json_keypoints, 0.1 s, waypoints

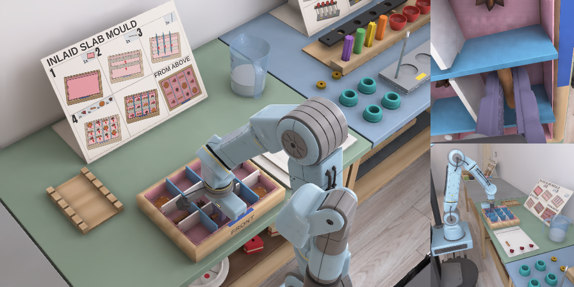R 365 18 824, 0 0 -100, -100 0 0, 9. Base. Camera -341 642 2014, 53 -46 -71, -65 -76 0
{"arm": {"points": [365.2, 17.8, 943.5, 379.7, 17.9, 823.5, 350.6, 17.8, 823.5]}, "base": [0.0, 0.0, 0.000]}

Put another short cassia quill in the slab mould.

{"arm": {"points": [365.2, 18.1, 933.8, 378.7, 18.3, 813.8, 352.0, 18.2, 813.8]}, "base": [0.0, 0.1, 0.000]}
